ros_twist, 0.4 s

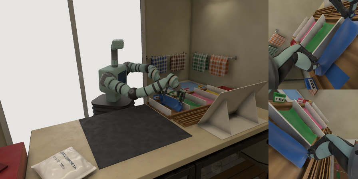R 650 -239 81, -1 -1 -100, 71 70 -2, 0, tips 12 29 105, 18 39 104, 3 36 104. L 508 -123 81, -4 -3 -100, -79 -61 5, 0, tips 13 -28 104, 18 -38 104, 3 -36 105. Base. Camera 753 -1522 589, -32 90 -31, 94 32 -5

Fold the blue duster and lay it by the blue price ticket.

right_twist: {linear: {x: -0.032, y: -0.029, z: -0.043}, angular: {x: -0.08, y: 0.09, z: 0.00}}
right_gripper: {position: 0.001}
right_thumb: {thumb_x: 0.000, thumb_y: 0.000, thumb_z: 0.000}
right_index: {index_x: 0.000, index_y: 0.000, index_z: 0.000}
right_middle: {middle_x: 0.000, middle_y: 0.000, middle_z: 0.000}
left_twist: {linear: {x: -0.029, y: -0.030, z: -0.046}, angular: {x: -0.06, y: 0.07, z: 0.00}}
left_gripper: {position: 0.000}
left_thumb: {thumb_x: 0.000, thumb_y: 0.000, thumb_z: 0.000}
left_index: {index_x: 0.000, index_y: 0.000, index_z: 0.000}
left_middle: {middle_x: 0.000, middle_y: 0.000, middle_z: 0.000}
cmd_vel: {linear: {x: 0.000, y: 0.000}, angular: {z: 0.000}}
